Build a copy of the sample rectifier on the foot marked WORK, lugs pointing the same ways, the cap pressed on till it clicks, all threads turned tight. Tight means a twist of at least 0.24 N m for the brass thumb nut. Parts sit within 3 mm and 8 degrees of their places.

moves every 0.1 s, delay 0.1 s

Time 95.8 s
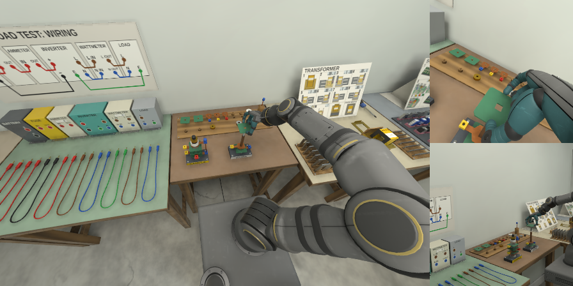C551 R533605360461592494485500599032t513509593i513570593m505538553e560545261 E490552

R500502500500499500500
hold
R500500501
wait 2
R500502501
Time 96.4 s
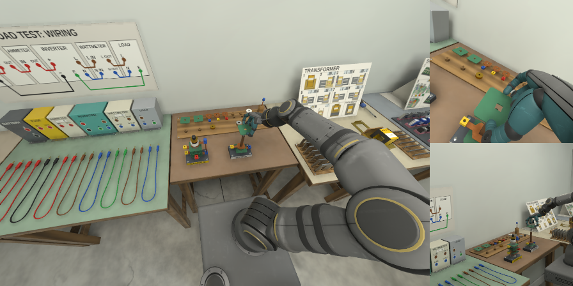C551 R533605360461592494484500599032t513509593i513570593m505538553e561545261 E490552

R499504501500499500500
R499509501
R500513500
R501517500
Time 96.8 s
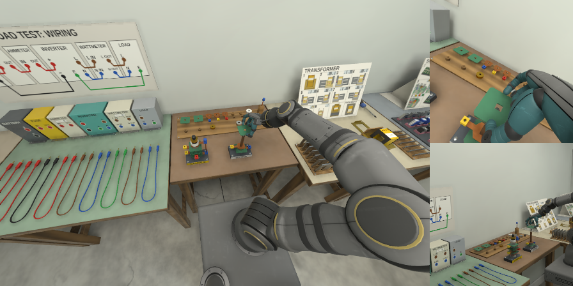C551 R533608360461592493483500599032t513509593i513570593m505538553e561545262 E490552

R500518501
R500519501
R500520501
R500520500
